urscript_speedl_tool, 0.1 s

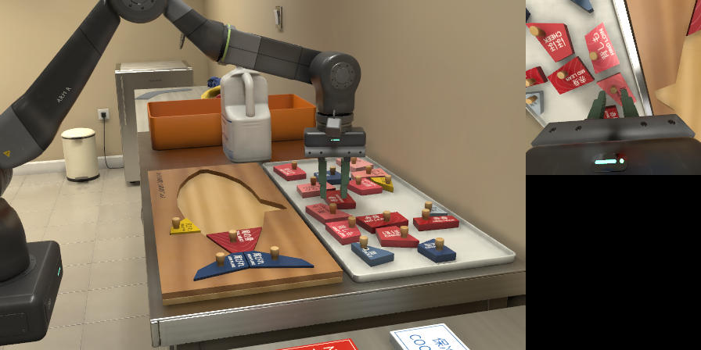R 127 355 1026, 0 100 0, -100 0 5, 27. Base. Camera 417, -1 30 95, 100 2 0

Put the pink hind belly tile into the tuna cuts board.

speedl(in_tool([0.002, 0.002, 0.044, 0.00, 0.00, 0.00]), a=5)
rq_move(191)
set_base([0.000, 0.000, 0.00])
